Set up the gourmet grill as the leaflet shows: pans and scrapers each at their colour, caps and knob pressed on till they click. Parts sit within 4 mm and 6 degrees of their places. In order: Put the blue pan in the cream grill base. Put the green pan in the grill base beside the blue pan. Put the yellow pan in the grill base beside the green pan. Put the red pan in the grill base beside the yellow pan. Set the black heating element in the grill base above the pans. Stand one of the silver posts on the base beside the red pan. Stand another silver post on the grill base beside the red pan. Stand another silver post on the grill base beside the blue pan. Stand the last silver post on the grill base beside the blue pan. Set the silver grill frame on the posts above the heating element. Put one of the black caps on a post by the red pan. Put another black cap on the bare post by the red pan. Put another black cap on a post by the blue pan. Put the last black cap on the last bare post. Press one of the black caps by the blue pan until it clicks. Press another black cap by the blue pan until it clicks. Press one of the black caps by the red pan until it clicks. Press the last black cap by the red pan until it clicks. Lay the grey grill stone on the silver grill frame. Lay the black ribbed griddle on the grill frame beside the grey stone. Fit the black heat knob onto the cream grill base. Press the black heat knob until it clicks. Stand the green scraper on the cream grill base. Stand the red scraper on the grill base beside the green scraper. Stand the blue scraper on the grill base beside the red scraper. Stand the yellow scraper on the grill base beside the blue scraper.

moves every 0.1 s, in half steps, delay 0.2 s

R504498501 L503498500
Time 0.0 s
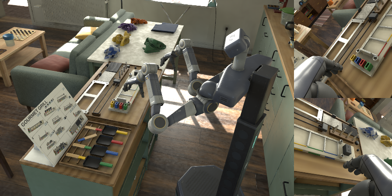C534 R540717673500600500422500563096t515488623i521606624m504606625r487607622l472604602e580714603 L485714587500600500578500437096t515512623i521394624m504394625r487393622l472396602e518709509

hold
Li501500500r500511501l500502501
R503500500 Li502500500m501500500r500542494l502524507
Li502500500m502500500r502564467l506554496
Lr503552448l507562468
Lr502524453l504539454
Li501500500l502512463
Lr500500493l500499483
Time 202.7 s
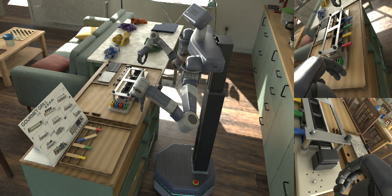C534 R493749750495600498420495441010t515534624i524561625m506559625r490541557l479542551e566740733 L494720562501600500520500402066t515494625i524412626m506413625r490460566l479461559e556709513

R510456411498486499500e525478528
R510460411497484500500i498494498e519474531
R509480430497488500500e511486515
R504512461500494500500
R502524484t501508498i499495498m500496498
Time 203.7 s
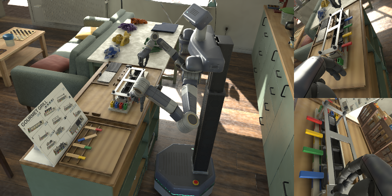C534 R496741721496600496430495428010t516534624i524561625m506559625r490543556l478542551e572738736 L494720562501600500520500402066t515494625i524412626m506413625r490460566l479461559e556709513

R499510502507500497500
R500516500
R500522500503500500500
R502518501
hold
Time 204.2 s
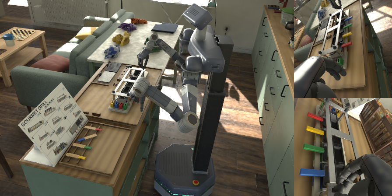C534 R495744721497600499430498428011t516534624i523561625m506559625r490543556l478542551e573739734 L494720562501600500520500402066t515494625i524412626m506413625r490460566l479461559e556709513

hold
R503500500
hold
Rt500503499i500498499m500499499
Rt501500500i500501500m500500501
R502498501t500499500i500502500m500502500
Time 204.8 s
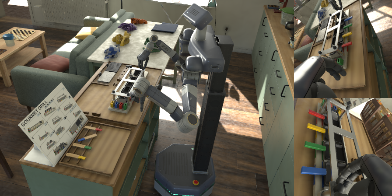C534 R495745722497600500430498428011t515534624i523561625m506559625r490543556l478542551e573740734 L494720562501600500520500402066t515494625i524412626m506413625r490460566l479461559e556709513

Rt500497500i500503500m500503500
Rt500496500i500504500m500504500
Rt500492500i500507500m500508500r500499502l500499502
Ri500505500r501497503l500498504
Rt499495500r500498506l500499503
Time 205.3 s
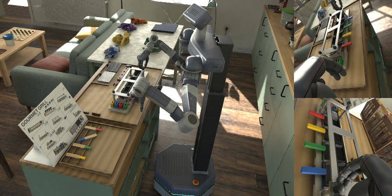C534 R495745722497600500430498428021t516529625i524566625m506564625r490542557l478541552e573739734 L494720562501600500520500402066t515494625i524412626m506413625r490460566l479461559e556709513

Rr500499504l501498503
Rl501498503
Rr500500502
Rr500500502l500500502
R503488500r500500502
R502468501m501501500r500500502l500500501
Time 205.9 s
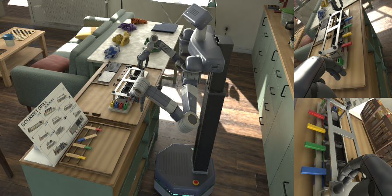C534 R495745722497600500430498428029t515524625i524569625m506569625r490540563l479538557e573739734 L494720562501600500520500402066t515494625i524412626m506413625r490460566l479461559e556709513

R500466503493498503500r500500502l501500501
R502480504483498507500l501500501
R503494507479500509500
R503498507483500507500
R504498505489500505500
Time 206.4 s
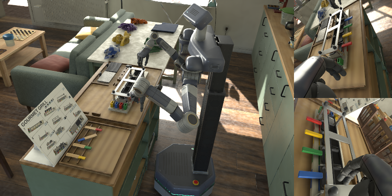C534 R495740722494599491431490428030t515524625i524569625m507570625r490540565l479538559e572739735 L494720562501600500520500402066t515494625i524412626m506413625r490460566l479461559e556709513

hold
hold
hold
hold
hold
R501500498
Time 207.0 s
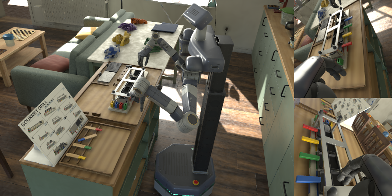C534 R495739722491598485431483429030t515524625i524569625m507570625r490540566l479539559e573740734 L494720562501600500520500402066t515494625i524412626m506413625r490460566l479461559e556709513

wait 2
R503498500
hold
Ri500501500
Rt515506500i501511501m500505502r500500502
Rt539524492i502535497m500523504r500500516l500500505
Rt550544477i503555486m499554497r496526548l496508530
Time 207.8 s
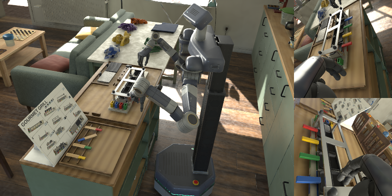C534 R495739722491598485431483429031t518525625i524572626m507570625r490540566l479539559e573740734 L494720562501600500520500402066t515494625i524412626m506413625r490460566l479461559e556709513

Rt537558462i502559473m498569482r492577547l487540544
Rt504560455i501536478m498556476r493598518l479575525
Rt487541469i500516487m498526484r496576488l483575497
Rt489517486i500506494m499510491l493541488
Rt499499501i496492508m499496503r500510492l499513491
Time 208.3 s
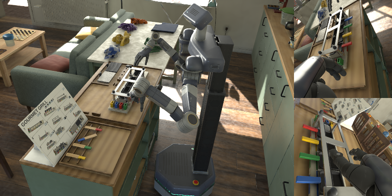C534 R495739722491598485431483429029t564599576i527638602m505647608r483631609l460605598e573740734 L494720562501600500520500402066t515494625i524412626m506413625r490460566l479461559e556709513

Rt499486510i491462524m499463518r501483511l501496503
Rt490472514i491430528m500413506r504430513l506464513
Rt476461509i495423515m502406470r507404480l515429497
Rt466455496i499443501m503436453r506425454l516431469
Rt475468493m502478464r504468452l507458458
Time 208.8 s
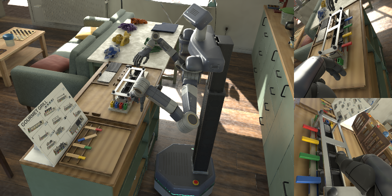C534 R495739722491598485431483429000t548578588i517578629m504565614r486572615l471580603e573740734 L494720562501600500520500402066t515494625i524412626m506413625r490460566l479461559e556709513

Rt484482494i500490497r501495477l504489473
Rt495495498i500498499m500499494r500500492l504499493
R503502500t498498499i500498500m500500496l502500496
R503510500498500499500t498498499i500498500
R503520500i500499500
